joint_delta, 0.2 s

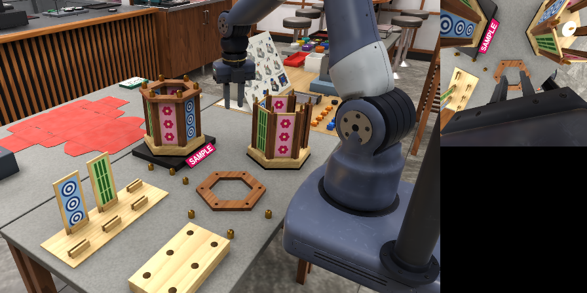R joints 21 31 93 -1 56 21, 460 -151 235, 0 -1 -100, -66 -75 1, 28. Torso joints 588. Base. Camera -20 666 628, 47 -73 -49, -84 -54 -1

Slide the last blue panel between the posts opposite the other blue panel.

R432511490505498620500 B500500500
